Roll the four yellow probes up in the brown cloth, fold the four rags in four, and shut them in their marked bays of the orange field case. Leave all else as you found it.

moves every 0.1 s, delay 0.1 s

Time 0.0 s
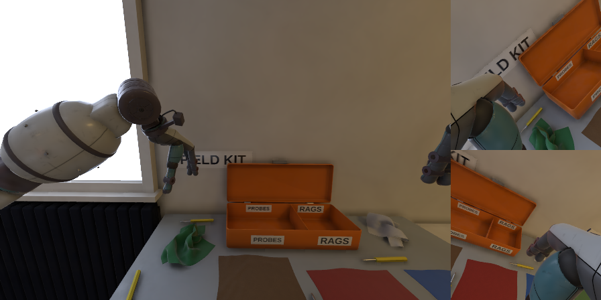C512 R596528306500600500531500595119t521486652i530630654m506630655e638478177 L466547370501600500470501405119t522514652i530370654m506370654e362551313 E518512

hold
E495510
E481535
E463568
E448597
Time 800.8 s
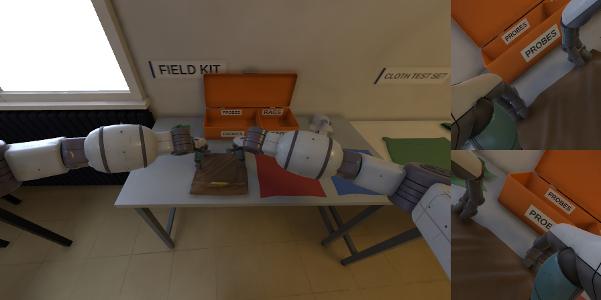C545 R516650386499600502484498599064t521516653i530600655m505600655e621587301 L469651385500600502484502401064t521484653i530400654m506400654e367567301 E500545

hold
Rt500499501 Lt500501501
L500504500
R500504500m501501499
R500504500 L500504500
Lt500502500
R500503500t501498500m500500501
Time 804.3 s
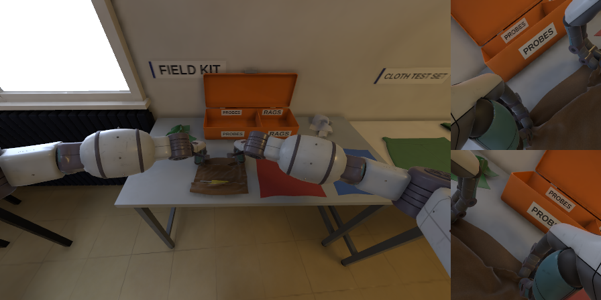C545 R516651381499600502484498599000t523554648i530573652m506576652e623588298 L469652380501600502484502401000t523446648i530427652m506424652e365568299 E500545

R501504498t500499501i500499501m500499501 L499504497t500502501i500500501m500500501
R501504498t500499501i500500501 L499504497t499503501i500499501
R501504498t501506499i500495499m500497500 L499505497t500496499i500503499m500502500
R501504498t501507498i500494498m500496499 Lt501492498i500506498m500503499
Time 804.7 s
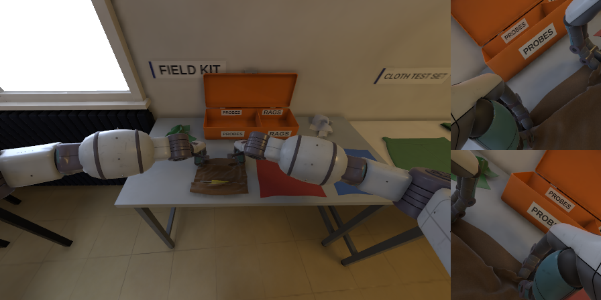C545 R516651381499600502484498599002t522552650i530573653m506575653e624588298 L469652380501600503484503401002t522449650i530427653m506425653e365569299 E500545

R501504497t501513495i500490497m500495499 L499505497t502485495i500511497m500506499
R500504497t501511496m500496499 L499504497t502485494i499511497m500505499
R500504497t502515494i499488496m500496499 L499504496t502485494i499513496m500505499
R500504497t502516493i499487495m500496498 Lt502486494i499514495m500504499
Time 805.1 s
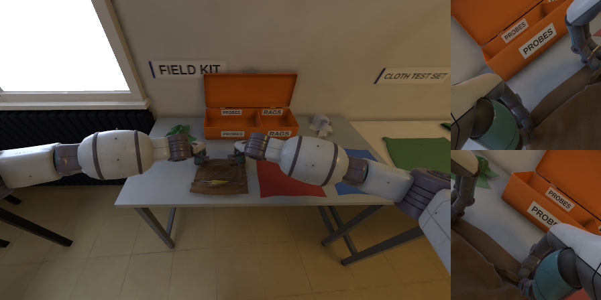C545 R517651380499600502484498599000t522555649i530571653m506571652e624588298 L469652379501600503484503401000t522443648i530428653m506430652e364569298 E500545

Rt502517493i499486495m500495498 L499505497
R501504498 L499505497t502486494i500514495m501505499
R501504497 L499504497i500515495m501505498
R501504497i499485495 L499504497
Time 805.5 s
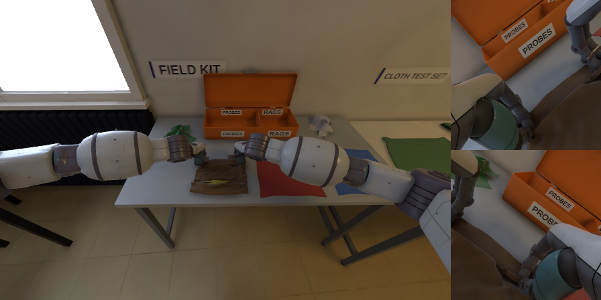C545 R517651379499600502484498599000t522556650i530572653m505570652e625588297 L469652378501600503484503401000t522442649i530430653m506431652e364569298 E500545

Rt503517493 Lt503485494m500505498
R501504499m501495498 L499505498
Rt503518492i500484494 Li499514494m500506498
Lt503484493i499515494
Rm500494498
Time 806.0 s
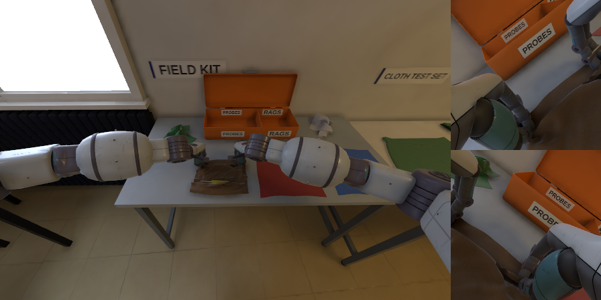C545 R517651378499600502484497599000t522555650i530571653m506569652e625589297 L468652377501600503484503401000t522442649i531430653m506431653e363569298 E500545

hold
hold
Rt502519492 Lm501506497
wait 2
Ri499484494
hold
R500504500m501494498 L499504499
R500502499499500499500i499483494 L499503499
R500500498498500499500 L499501499498500501500
R500497498497500499500t502520491 L499497498497500501500
R500493497496500499500m500494497 L500493497496500501500i498515494
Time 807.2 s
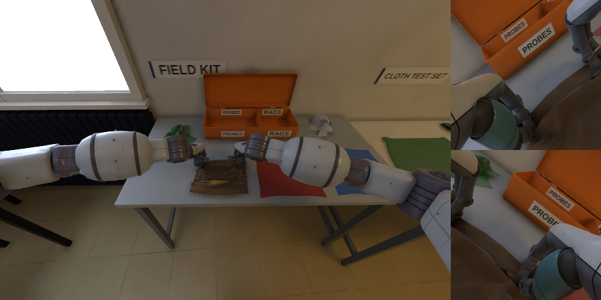C545 R517651378500600501484499599000t522555651i531571654m506568653e625588297 L468651377500600502484502401000t522441649i531430653m506431653e363569297 E500545

R499489496497500499500i498483493 L500490495496500501500
R499488494497500499500 L501488494497500501500
R499489493 L500489493
R500489493498500500500 L500489493498500500500
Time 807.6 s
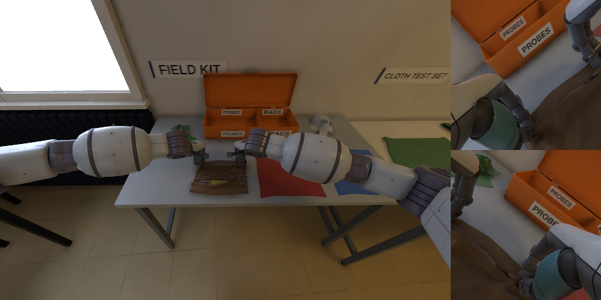C545 R517647375501600497484503599000t522555651i529571654m506568653e625586298 L468648375499600497484497401000t522441649i530430653m506431653e363566298 E500545

R500490492 L500490492498500500500
R500489492499500499500 L501489492
R500490491 L500490491e497492499
R500490491 L500490491
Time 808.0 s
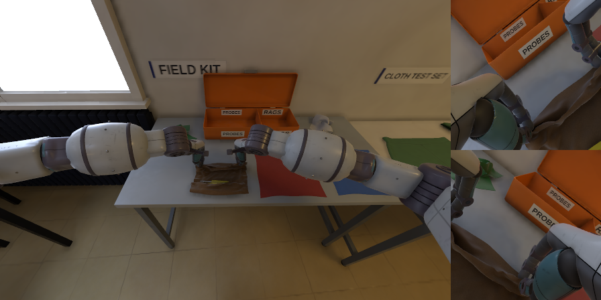C545 R517642372501600495484505599000t522555651i529571654m506568653e626585298 L468643371499600495484495401000t522441649i530430653m506431653e362564297 E500545

R500491489501500500500e505494498 L500491489500500500500
R500492489 L500493489501500500500
R500492489502500501500 L500492489502500500500
R499493488502499501500 L500493488503501500500
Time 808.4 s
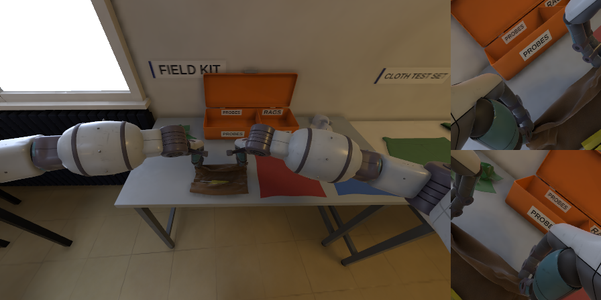C545 R517639368502600497484504599000t522555651i529571654m506568653e628583297 L468639367499600496484496401000t522441649i530430653m506431653e360562296 E500545

R500493487503499501500 L500493487503501499500
R500494487504499501500 L500494487504501499500
R500495487505499501500 L500495487505500499500
R500496486505499501500 L500496486506501499500
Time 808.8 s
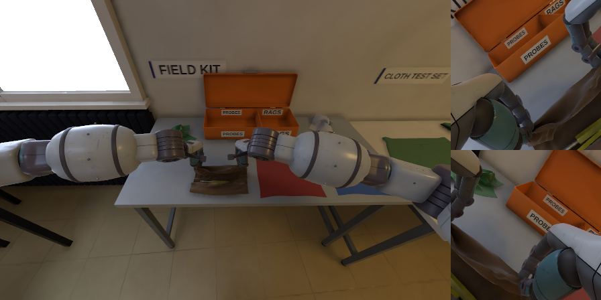C545 R517636364500600501483499599000t522555651i529571654m506568653e631583295 L468636363500600501483501401000t522442649i530430653m506431653e357562293 E500545

R500496485506499501500 L499496486506501499500
R500497485507499501500e508501491 L499496486507501499500
R500497485508499501500 L500497485507501499500
R500498485508499501500 L500499485508501499500e492504489
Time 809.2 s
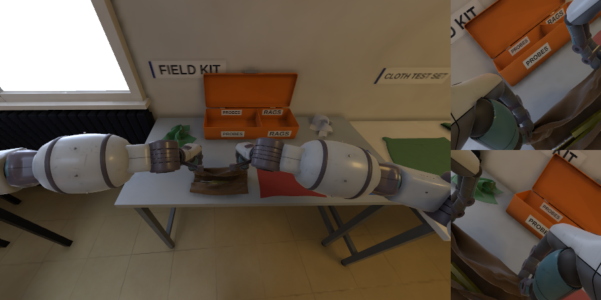C545 R517634358498599510482490598000t521555651i529571654m506568653e634584291 L468634357502599510482510402000t522442649i530430653m506431653e354564288 E500545

R501499484508499502500 L499499486509501498500e492504487
R500500485508499502500 L500500485509501498500
R500500486508499501500 L500501486508501498500
R500501489507499501500 L500500489506501499500
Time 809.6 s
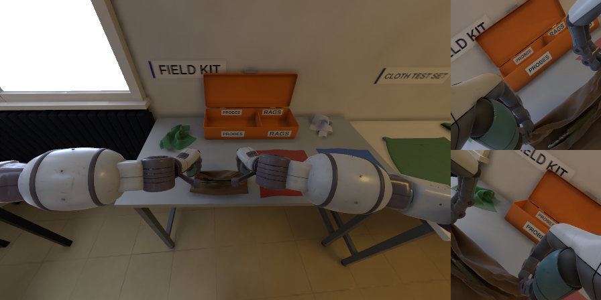C545 R517633353496598522481478596000t521555651i529571654m506568653e637586285 L468634352504597522481522404000t522442649i530430653m506431653e350566283 E500545

R500501493505499501500 L500500493505501499500
R500501496503499501500 L500500496503501499500
R500500498
hold
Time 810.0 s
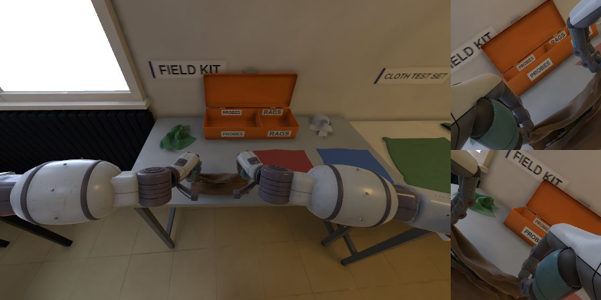C545 R517633349494595529480470593000t521555651i529571654m506568653e639588282 L468634348506595529480530407000t522442649i530430653m506431653e348568279 E500545

hold
R501501499501500500500 L500501499502500500500
R501501497503499501500 L499501497503500499500
R501502494505499501500 L499502494505501499500
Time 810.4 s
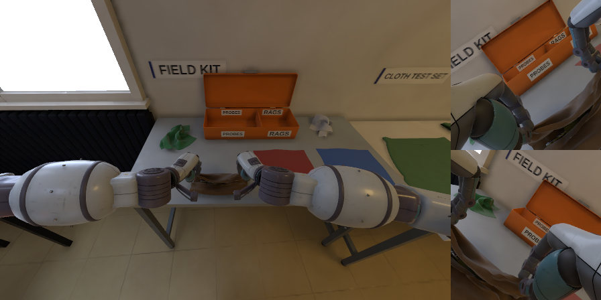C545 R517633349494595530480470593000t521555651i529571654m506568653e639588281 L468634348506595530480531407000t522442649i530430653m506431653e348568279 E500545

R502502491507499502500 L498501492507501498500
R502503489509499502500 L498502490509502498500
R502503487510498503500e509505482 L498502489510502497500
R502504487511498503500 L498504489511502497500
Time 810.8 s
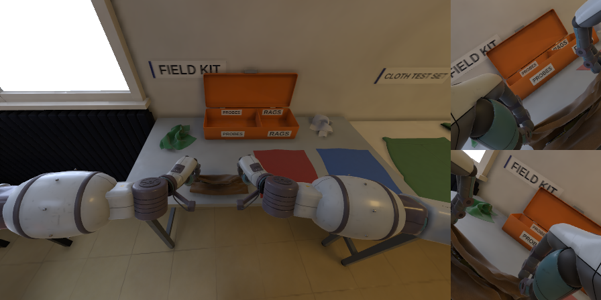C545 R517633346491592538479461590000t521555651i529571654m506568653e642590276 L468634346509592538479539410000t522442649i530430653m506431653e346571274 E500545

R503504488511498503500 L498505489511502497500
R502506488510498503500t503521491 L498506489511502497500e495509485
R502506488511498503500 L498506489511502497500
R502508489511498503500 L498507490511502497500
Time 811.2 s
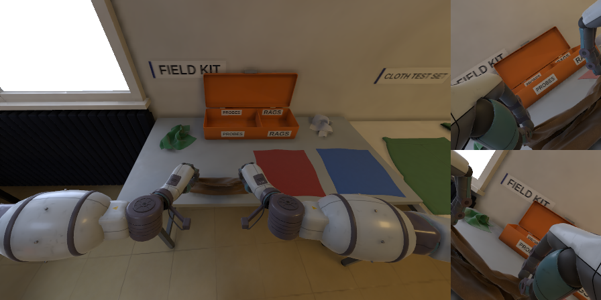C545 R518634342487585551479447582000t521555651i529571654m506568653e645593268 L467635342514585551479553418000t522442649i530430653m506431653e344575267 E500545

R502508489511497503500 L499508490511502497500
R502509490511497503500m501494497 L499508490511502497500
R501510490511498503500e503508484 L499509490511502497500
R501511490510498503500e501508486 L498510491511502497500
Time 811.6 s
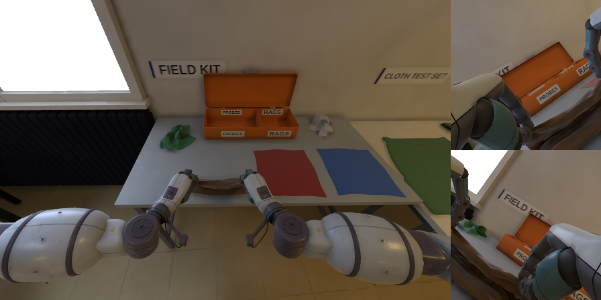C545 R519637338482575563479434572000t521555651i529571654m506568653e648597260 L467637338518575563479566428000t522442649i530430653m506431653e343579261 E500545

R501511491510498503500e500509486 L498511492511502496500
R501511492510498504500e500509487 L499512493511502496500
R500512493511498504500 L500511493511502496500
R500513493511498504500 L499512493510501497500
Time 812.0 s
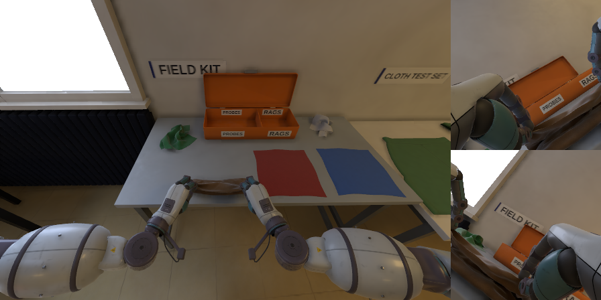C545 R519640335477565573480424561000t521555651i529570654m506568653e648600254 L466641335524564573480577439000t522442649i530430653m506431653e343584257 E500545

R501512494510498503500 L499512494510501497500
R501511494508498503500 L499511495509501497500e505510501
R500509496507499503500 L500509496508502497500
R500507497506499502500 L500506497506501498500
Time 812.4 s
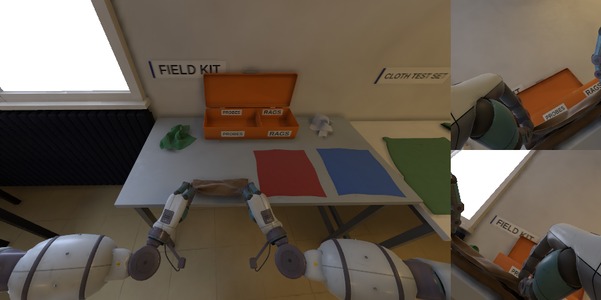C545 R519644332472553580482415550000t521555651i529570654m506568653e647604250 L466645332528552581483585451000t522442649i530431653m506431653e345589256 E500545

R500505498504499501500 L500505498503501499500
L500502499
hold
hold
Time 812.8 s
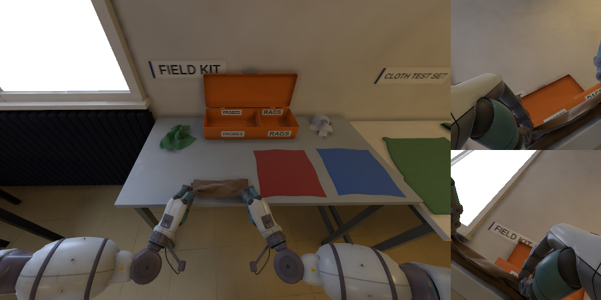C545 R519646332470547583484412544000t521555651i529570654m506568653e646606249 L466647332530547583484588456000t522442649i530431653m506431653e345591256 E500545

hold
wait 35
R500500499 L500500499501500500500
R500501498
R500501497501501500500 L500501497
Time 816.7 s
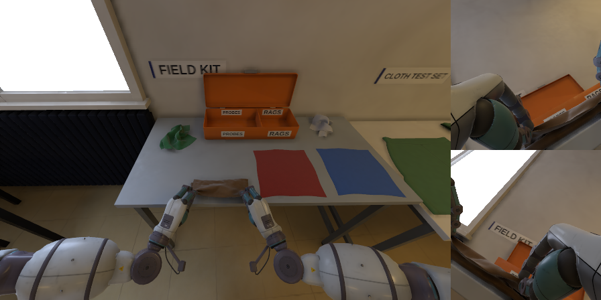C545 R519646331470547583484412544000t521555651i529570654m506568653e646606249 L466647331530547583484588456000t522442649i530431653m506431653e345591256 E500545

R500501497 L500502496501500499500
R500502496501500501500 L500502495
R500502495 L500502495
R500503494501500501500 L500502495501499500500
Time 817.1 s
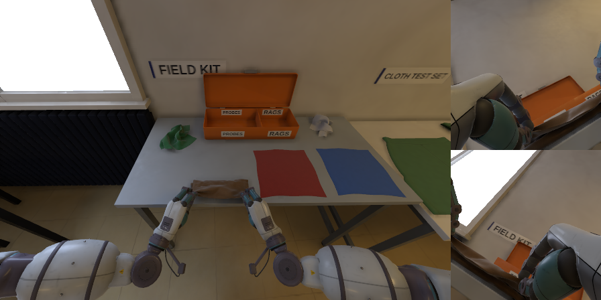C545 R519647330470546583484411543000t521555651i529570654m506568653e646606249 L466647330531545584484589457000t522442649i530431653m506431653e346592256 E500545

R500502494 L500502495
R500502495501500500500 L500502495501500499500
R500501496501500500500 L500501496501500499500
R500502497501500500500 L500502497501500500500
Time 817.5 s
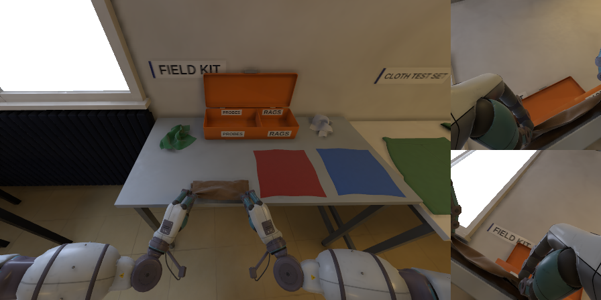C545 R519647328470545584485411542000t521555651i529570654m506568653e646607248 L466648328530544584485590458000t522442649i530431653m506431653e346593255 E500545

R500501498 L500501498
hold
hold
hold
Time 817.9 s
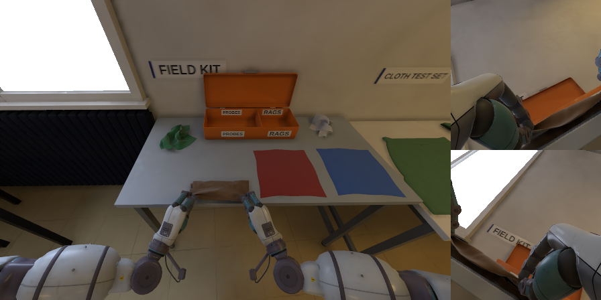C545 R519648327470544584485410541000t521555651i529570654m506568653e646607247 L466649327530544585485590459000t522442649i530431653m506431653e346594255 E500545

hold
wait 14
R500502499 L501501499499500500500
R500503498499500500500 L501502498498500500500
R500503498498500500500 L500503498498500501500
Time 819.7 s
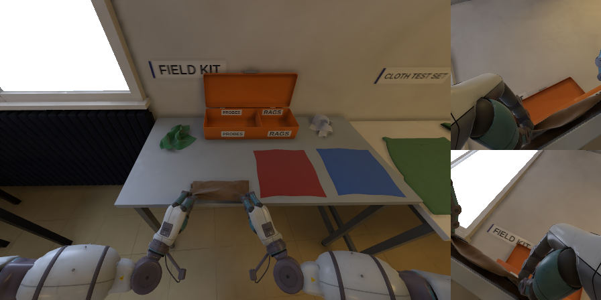C545 R519648327470544584485410542000t521555651i529570654m506568653e646608247 L467649327530544584485590458000t522442649i530431653m506431653e346594254 E500545

R500502498498500499500 L500503498498500501500
R500502499 L500502499
R500501500499500500500
hold
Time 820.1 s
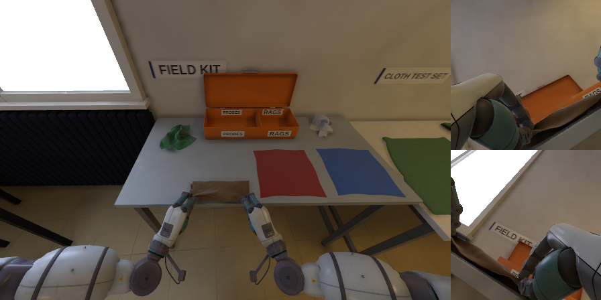C545 R519649326470546583484411544000t521555651i529570654m506568653e646607247 L467650326530546583484589456000t522442649i530431653m506431653e346593254 E500545

R500500500
Re500498503
R500500499t503520491 Lt503485493m500506498
R500500499t502511496i500489496m500497499 L500500499499500500500t502494498i499509497m500503499
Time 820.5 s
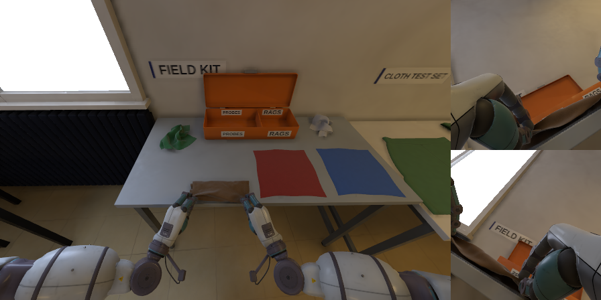C545 R519649326470547583484412544000t521555651i529570654m506568653e646607247 L467650326530546583484589456000t522442649i530431653m506431653e346593254 E500545

R500501497499500499500t500496501i501498500m500503501 L500501497498501501500t500509502i499500500m500497501
R500500497t500488502i501503501m500506502 Lt500515504i500496501m500495502
R500500497499500500500t500488502m500505501 L500500497499500500500t500515504m500495502
R500501497498500500500t500488501i500506500m500506500 L500501497498500500500t500512502i501494501m500494501
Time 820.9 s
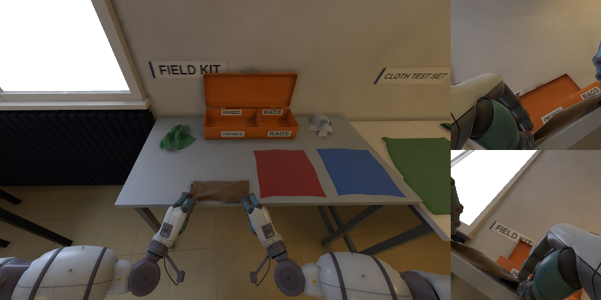C545 R519650325470548583484412545004t521547652i530571654m506572654e646607247 L466650326530548582483588455004t521453652i529428654m506428654e345593254 E500545

R500500497t500497500i500502500m500501500 L500501497t500504500i500498500m500498500
R500500497499499499500t500496500i500504500m500504500 L500500498499500501500t500504500i500496500m500496500
Rt500496500i500504500m500504500 L500500498499500501500t500504500i500496500m500496500
R500500499m500504500
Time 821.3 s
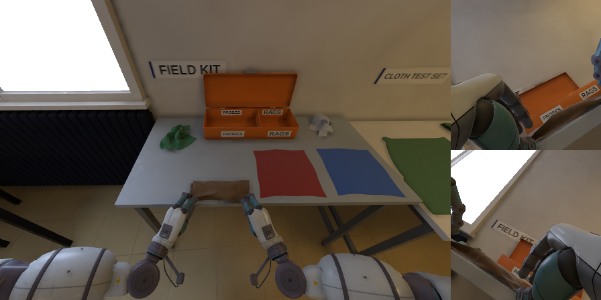C545 R519650324470549582483413546016t521540653i530576655m506576654e647607247 L466651324530550581483587453017t521461653i530424654m506423655e345592253 E500545

Rt500498500 Lt500502500
hold
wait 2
R501499498t500499500i500501500m500501500 L499500497500501500500t500501500i500499500
R502499495499499500500t500498500i500502500m500502500 L498500494m500499500
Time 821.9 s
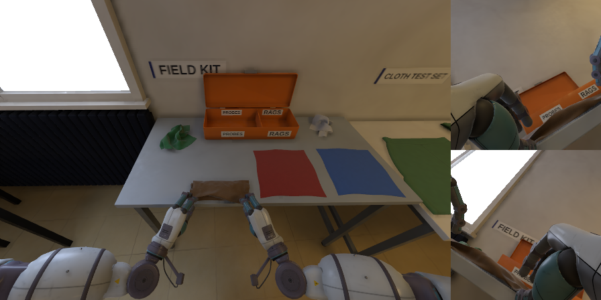C545 R519650324470549582483413546022t521537653i530579654m506579654e647606246 L466651324530550581482586453022t521463653i530421655m506421655e345592253 E500545

R504499491499498500500i500502500m500502500 L496499490500503500500t500502500i500498500m500498500
R506497488499496499500t500498500i500502500m500502500 L495497488500504500500
R507491488498494499500t500496500i500504500m500504500 L494491488498506501500t500505500i500496500m500496500e487479492
R507484491495492498500t500498500i500502500m500502500 L495484491495508502500t500501500i500499500m500499500e484470491
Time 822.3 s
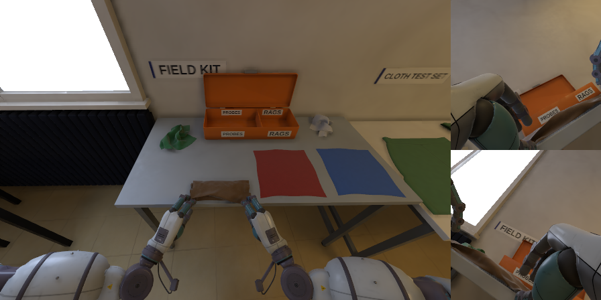C545 R520649320467551580480414547027t521534653i530581654m506582654e649604245 L465650320533551580480586453026t521465653i530419655m506419655e343590251 E500545

R505479497493491497500t500496500i500504500m500504500 L495479497493509503500t500504500i500496500m500496500e482464489
R503477502491491496500t501498500i500502500m500501500 L497478502491509504500t501501500i500499500m500499500
R501477508489493494500t501495500i500505500m500504500 L499478507489507505500t500504500i500496500m500496500
R500478511488495493500t500498500i500501500m500502500 L500479512488506506500t500501500i500499500m500499500
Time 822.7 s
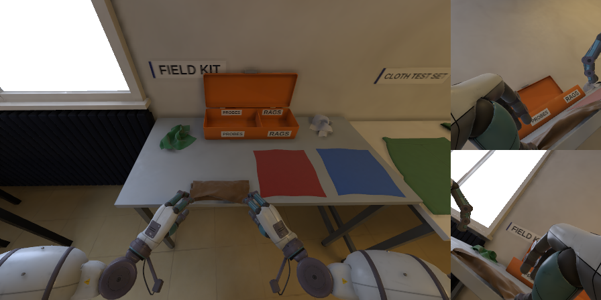C545 R522641319461560570470420553034t521531653i530585654m506585654e656591243 L464642319539560569470580447032t521468653i530416655m506415655e336577247 E500545

R499482514487496493500t500496500i500503500m500504500e507474514 L500483514487504507500t500504500i500496500m500496500
R499485516487498493500t500498500m500502500 L500486515487502508500t500501500i500499500m500499500
R499487517487499492500t500497500i500503500m500503500 L501488515486501508500t500504500i500496500m500496500
R499488516486500492500m500501500 L501488516486501508500t500501500i500499500m500499500
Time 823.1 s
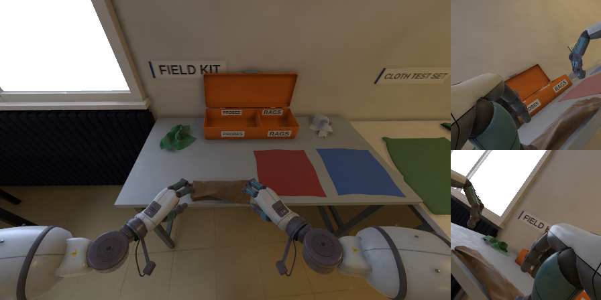C545 R522635324466576556460435564041t521527653i530589654m506589654e660581248 L463636324535576556460565436038t521471653i530412655m506412655e333567245 E500545

R499488517486500492500t500498500i500502500m500502500 L501489517487500509500t500504500i500497500m500497500
R499489517486500492500t500498500 L502490516487500509500t500501500i500499500m500499500
R499490518486500492500i500502500m500502500 L502491516486500509500t500503500i500497500m500497500e505480527
R499490517487500492500t500498500 L502490516486500508500t500501500i500499500m500499500
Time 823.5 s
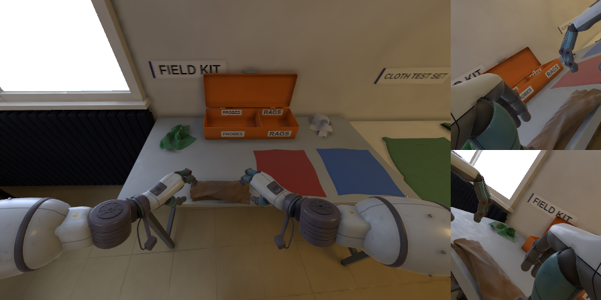C545 R522631330475588540453453575046t521525653i530591655m506591654e658574258 L464632330525588540453547425044t521474653i530410655m506409655e334561252 E500545

R499491515488500493500m500501500 L501491515488500508500t501503500i500498500m500498500
R499493512490500494500m500501500 L501493512489500507500
R499494509492500495500 L500495508492500505500
R500495506495500496500 L500496505494500503500
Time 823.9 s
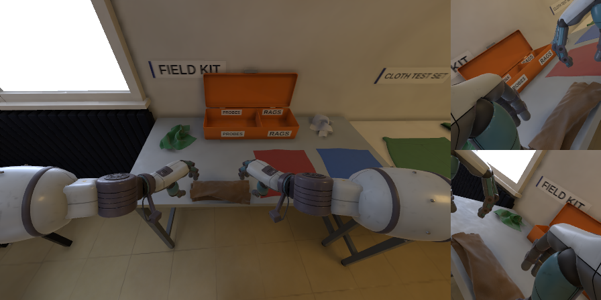C545 R522628335484595525450470581049t521523653i530592655m506593654e655567269 L464629335516595525449530419049t522477653i530408655m506407655e336553262 E500545

R500497503497500498500
hold
hold
hold
R499501500499501499500e498497505 L500500500499500501500
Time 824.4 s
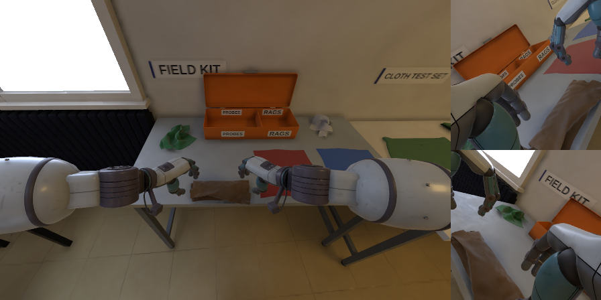C545 R522627336486597521449475582049t521523653i530592655m506593654e654565272 L464628336514597522449526418049t522477653i530407655m506407655e337551265 E500545

R499503499497503499500t500501500i500498500m500498500 L500501500498499501500t500499500m500501500
R499505499494505498500t500503500m500499500 L501502500497498502500i500501500
R500508498492506496500t501509499i500495499m500497499 L501504499496497502500t500498500i500502500m500502500
R499509497490507495500t500502500i500498500m500497500 L501503499494496503500t500497500
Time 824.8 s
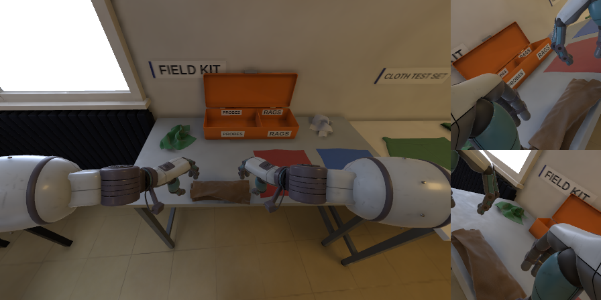C545 R522629336489598518452479585047t521524653i530591655m506592654e653565275 L464629336512597520450523417048t522476653i530408655m506408655e338550266 E500545

R499511496488508495500t500502500i500498500m500499500 L500504499493495504500t500490499i500506499m500504499
R499512496487509494500t501509498i499493499m500496499 L501504499493495504500t500498500i500503500m500503500
R499512496487509494500t500501500i500498500m500498500 L501504499493495504500t500497500i500503500m500502500
R498512496488509494500t500501501i500498501m500496501 L501504499492495504500t500490498i500507499m500505499e509493518
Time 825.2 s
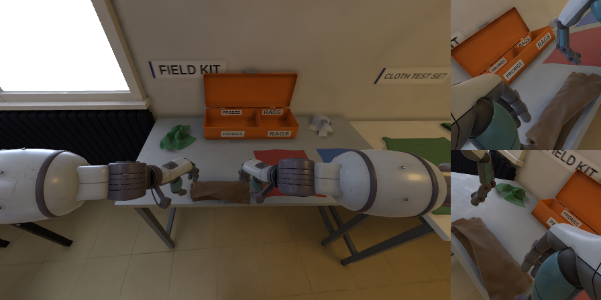C545 R522633333496600503461496592037t522531652i530586654m506589654e648565283 L464631335507599512454514412038t522470653i530412654m506411654e341550272 E500545

R499513497488510495500t499499502i500499501m500497501e483500522 L501504499492496504500t500499500i500502500m500503500
R499515498487510495500t500501500i500499500m500499500e483501521 L501504499493496504500t500499500i500501500
R499516498487510495500t500510498i500493498m500496499 L500504499493495504500t500495499i500504499m500503499
R498516499489509496500t500501500i500499500m500498500 L500503499493495504500t500502501i500499501m500501500
